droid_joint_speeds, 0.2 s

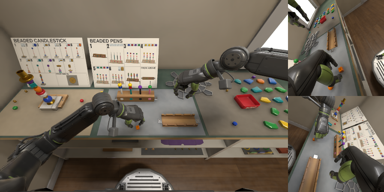R joints 112 59 -115 112 114 -46 -28, 434 -170 176, 0 0 -100, 35 94 0, 17, tips 15 24 124, 15 70 126, 6 43 74, -10 40 66, -21 39 60. L joints 32 33 -48 122 56 -77 -10, 354 40 42, 0 1 -100, -29 96 1, 15, tips 15 -26 124, 15 -69 125, 7 -43 74, -10 -40 67, -21 -40 59. Torso joints 405. Base. Head 0 50. Camera 99 -1 567, 64 0 -77, 0 -100 0

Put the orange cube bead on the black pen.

[0.01, 0.73, 0.07, 0.21, 0.05, -0.37, -0.44, 0.82, 0.000, 0.000, 0.000, 0.000, 0.000, 0.000, 0.000, 0.000, 0.000, 0.000, 0.000, 0.000, 0.000, 0.000, 0.000, -0.02, 0.00, -0.01, -0.03, -0.02, 0.03, -0.03, 0.84, 0.000, 0.000, 0.000, 0.000, 0.000, 0.000, 0.000, 0.000, 0.000, 0.000, 0.000, 0.000, 0.000, 0.000, 0.000, 0.000, 0.000, 0.000, 0.00, 0.00, 0.00]
